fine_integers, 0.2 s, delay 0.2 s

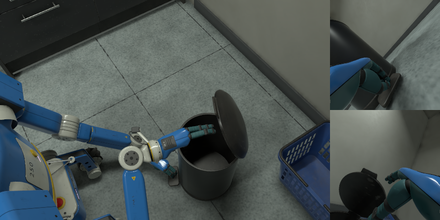R 615 -146 545, 76 8 -64, 63 -31 71, 96, tips 15 -12 123, 21 106 124, 4 106 125. L 557 -32 31, 34 -41 -85, -41 75 -52, 0, tips 15 -45 122, 21 -57 126, 4 -57 125. Camera 361 -562 1447, 19 51 -84, 90 -44 -6
61530,-14593,54538,20048,15045,10044,9600,1502,-1202,12307,2122,10564,12425,404,10632,12533,55660,-3221,3146,-7363,27175,-7341,0,1469,-4462,12200,2093,-5705,12578,412,-5651,12502

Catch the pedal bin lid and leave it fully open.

61611,-14585,54462,20059,15058,10034,9600,1500,-1198,12308,2123,10560,12426,403,10630,12534,55355,-2892,2276,-7440,27252,-7122,2644,1572,-1558,12748,2081,-5667,12538,339,-5634,12542
